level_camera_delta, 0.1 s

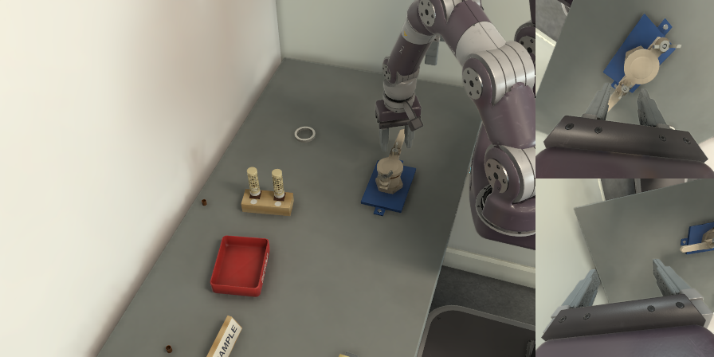R 330 1001 1393, 0 100 0, -37 0 -93, 94. L 206 1106 1168, 0 100 1, -99 0 -10, 48. Base. Camera 1215, -7 72 70, 100 9 0

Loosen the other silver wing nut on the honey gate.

R500500500 L500515500500526500500 B500500500
